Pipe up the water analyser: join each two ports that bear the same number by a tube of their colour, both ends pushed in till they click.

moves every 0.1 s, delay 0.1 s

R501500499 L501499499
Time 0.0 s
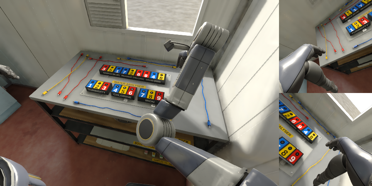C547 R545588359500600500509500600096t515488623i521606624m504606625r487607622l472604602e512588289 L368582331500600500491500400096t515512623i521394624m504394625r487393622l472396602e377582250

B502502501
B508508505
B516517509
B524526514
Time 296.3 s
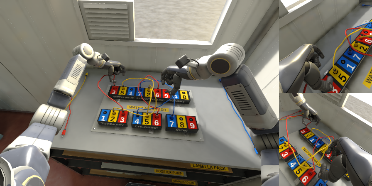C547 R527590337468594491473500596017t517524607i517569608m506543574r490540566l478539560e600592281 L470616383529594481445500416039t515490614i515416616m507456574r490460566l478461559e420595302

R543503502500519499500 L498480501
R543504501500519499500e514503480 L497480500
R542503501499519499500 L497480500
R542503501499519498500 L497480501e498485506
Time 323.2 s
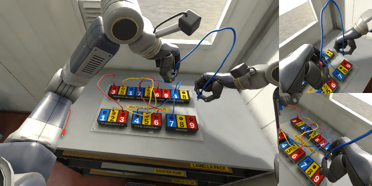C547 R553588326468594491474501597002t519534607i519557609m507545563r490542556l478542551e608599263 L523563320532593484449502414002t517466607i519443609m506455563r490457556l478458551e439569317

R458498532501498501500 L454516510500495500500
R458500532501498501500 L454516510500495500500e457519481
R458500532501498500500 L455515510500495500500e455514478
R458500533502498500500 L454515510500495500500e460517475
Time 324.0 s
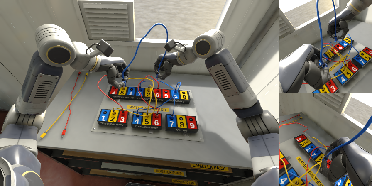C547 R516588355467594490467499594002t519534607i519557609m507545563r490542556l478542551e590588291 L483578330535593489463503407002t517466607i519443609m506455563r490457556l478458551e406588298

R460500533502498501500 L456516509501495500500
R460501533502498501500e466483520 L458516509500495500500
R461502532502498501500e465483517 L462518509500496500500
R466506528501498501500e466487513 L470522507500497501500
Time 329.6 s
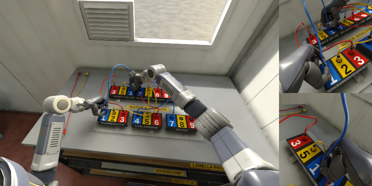C547 R487633380467594491461495592002t520534607i518557609m507545563r490543556l478542551e562596298 L455633338537593494474505404002t519466607i518443609m506455563r490457556l478458551e420629251

R501498499t498495501i499507499m500499509r500498505l501498505 L502496499t499505499i500493498m500500507r500502505l501502507
R501496499i499508499m500499507r500500502l500499503 L502494499500500500500i499492499m500500505
R501493499499500500500t499494501i499507500r500500502l500500502 L501492499499500501500t499505500i499493500m500501503r500500502l501501503
R501490499498500500500t499498499i499505500 L500490499498500503500t500502500i500498500m500501503l500500501
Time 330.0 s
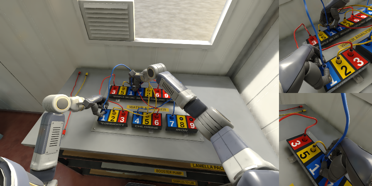C547 R487632380468594491461495592007t518531607i518562607m507544572r490541562l479540557e562595298 L456632337538593494474505404008t518469606i518437607m506456571r490459562l479460558e419628251

R501488498497500500500t500500499 L500487499498500503500t500500501r500500502l500500501
R501489498i499500500r500500502l500500501 L500489499498500503500t500499500r500500502
R501492499498500500500t500501500i500498500 L501492499
R500495499i500497500 L501495499
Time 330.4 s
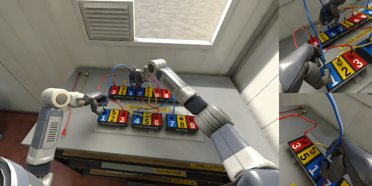C547 R487628379468594488461499592011t517529607i517567607m507544574r490541564l478540558e561593300 L455628337534594491473500404010t518471607i518435607m506457574r490460565l478461559e414625256

Rr500499501l501499501
hold
hold
hold
R501499499
L500500499
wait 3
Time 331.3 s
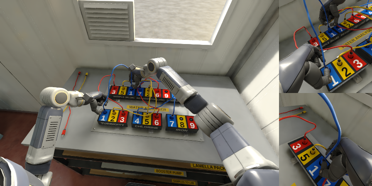C547 R487627379468594487461500592009t517530607i518564608m507544574r490540566l479539560e561592300 L455627337533594491473500404010t517470606i518435607m506457574r490460566l478461560e413625257

Rt500504499i500495500 Lt500496500i500504501
hold
Rt500503500 Lt500496500i500505500
Rt500502500i500495500 Li500505500
Rt500502500i500495500 Lt500498500i501505500
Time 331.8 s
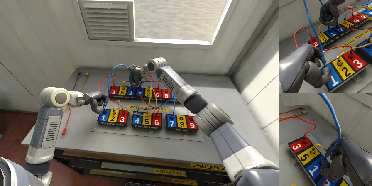C547 R487627379468594487461500592004t517533606i518560608m507544574r490540566l479539560e561592300 L455627337533594491473500404003t517467607i518440608m506457574r490460566l478461560e414625257

Rt500502500i500495500 Lt500498500i501505500
Rt500503500i500495500 Lt500498500i501505500
Rt500503500i501495499 Lt500497500i500505500
Rt500503500i501495499 Lt500497500i500505499
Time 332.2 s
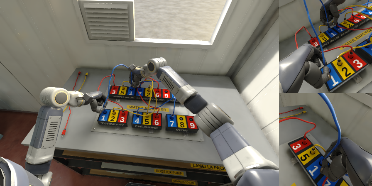C547 R487627379468594487461500592000t517536606i519554608m507544574r490540566l479539560e561592300 L455627337533594491473500404000t517464607i519446608m507457574r490460566l478461560e414625257

Rt500503500i501495499 Lt500497500i501505499
Rt500504500 Lt500495499i501503499
Rt500500499i500499499 Lt500494496i501506496
Rt501511493i502489492m500500499r500500498l500500499 Lt502483489i503516488m500500498r500500498l501500498
Rt503521485i505480484m500500497r500500497l500500497 Lt504475481i506524479m500500497r500500497
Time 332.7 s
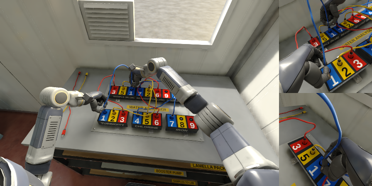C547 R487626379468594487461500592000t518537607i519553609m507544574r490540566l479539560e561592300 L455626337533594491473500404000t518463607i519447609m507457574r490460566l478461560e413625257

Rt504528479i506475477 Lt504473479i506525478m500500497l501500497
Ri506475478m500500497r500500497l501500497 Lm500500497r500500497
Rm500500497r500500497l501501497 Lm500500497r500500497l500500498
Rm500500497r500500497 Li506525479m500500497l500500498
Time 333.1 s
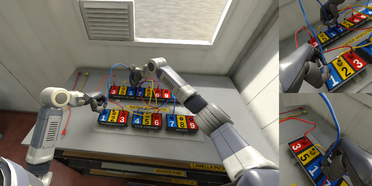C547 R487627379468594487461500592000t518539606i519552608m507544571r490540563l479539557e561592300 L455627337533594491473500404000t518462606i519447608m507457571r490460563l479461557e414625256

R501501499m500500497r500500497l500500498 L501500499m500500497r500500497l500500498
R501502498i507474477m500500497r500500497l500500498 L501501499m500500497l500499498
R501505498m500500497l500500498 L501503499m500500497r500499497l500499498
R501509498m500500497r500501498l500501498 L501506499m500500497l500499498
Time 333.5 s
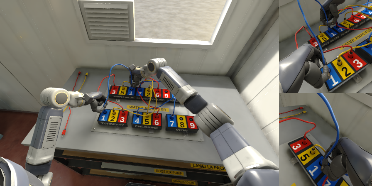C547 R487627379468594487461500592000t518539606i519553608m507544567r490540559l479539554e561592300 L455627337533594491473500404000t518461606i519447608m507457567r490460559l479460554e414625256

R500512498m500500497 L501508499l500499498
R500516498m500501498l500501499 L501510500t504475481m500499498r499499499
R500519497r499501499l500501499 L501511500t504475482l500499499
R499522497 L502511500i506525482m500499499r500499499
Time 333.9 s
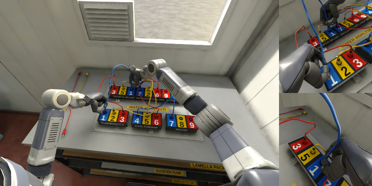C547 R487628380467594488462498592000t518539606i519553608m507544563r491541557l479541552e560593301 L455628338534594492474501404000t518461604i519447606m507456564r490459557l478459552e415626256

R499524498t504526481r499501499l500501499e499504498 L502511501r500499499
R500525499t504525482i506473480r500502499 L501510502
R501522500498500498500 L500510502r500499499
R503522500 L499510502
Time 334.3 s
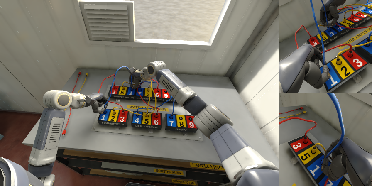C547 R486629381466593489462497592000t518540604i519554606m507545563r490542556l478542551e560593302 L455629339533594492474502404000t518461603i519448605m507455563r490458556l478458551e415626257

R504521499 L498510502
R504521497 L498509500
L499509499
R502521496 L501509498498500501500
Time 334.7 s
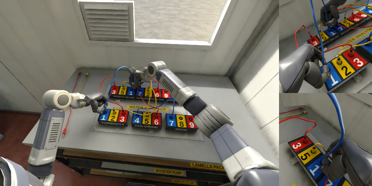C547 R487629381466594489462497592000t518540604i519554606m507545563r490543556l478542551e561593301 L455629339534594492473502404000t518461604i519447605m507455563r490457556l478458551e415626257

hold
R501521497 L501509500
R501521498 L501509501
hold
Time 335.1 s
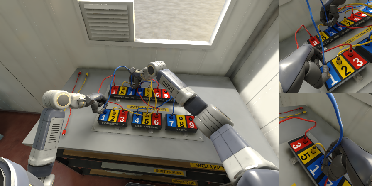C547 R486629380467594489462497592000t518540604i519554606m507545563r490543556l478542551e561593301 L455629338533594492474501404000t518461604i519447605m507455563r490457556l478458551e415626256

hold
hold
hold
R501507499 L502501500
R501495499 L502495500
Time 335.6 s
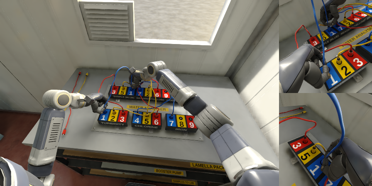C547 R486629381467594489462497592000t518540604i519554606m507545563r490543556l478542551e560593301 L455629339533594492474501404000t518461604i519447605m507455563r490457556l478458551e415626257

R501493499 L502496499
Rt504526480i506473478 Li506525481
R501498498t504523482i506476480m500501499r500501499 L501501497i506525480
R500501498t503520486i505479484m500501498r500501498l500501499 L501503498
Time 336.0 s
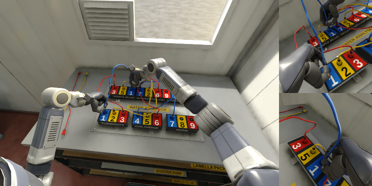C547 R487628379468594486462500592000t518539607i519553609m507545563r490543556l478542551e561592300 L456627337533594491473500404000t518461605i519447607m507455563r490457556l478458551e414625256

R500502498t502516489i504482487 L501503499t503478485i505522484m500499499l500500499
Rt502513491i504485490 Lt503479486i505521485
Rt502516489i504482487r499500500 Lt503477484i505523483
Rt503519487i505480485m500500501r500500501l500499501 Lt504474481i506525480
